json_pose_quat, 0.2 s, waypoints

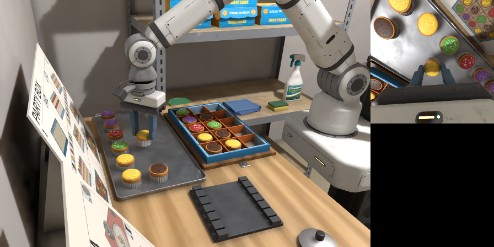R 661 -11 837, 0 -1 -100, 78 -63 1, 41. Base. Camera 760 723 1250, -25 -85 -46, -96 27 2
{"arm": {"position": [0.661, -0.011, 0.837], "rotation": [0.005, 0.903, 0.430, -0.001], "gripper": 0.041}, "base": [0.000, 0.000, 0.000]}

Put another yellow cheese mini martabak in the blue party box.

{"arm": {"position": [0.647, -0.021, 0.859], "rotation": [0.005, 0.903, 0.430, -0.002], "gripper": 0.040}}
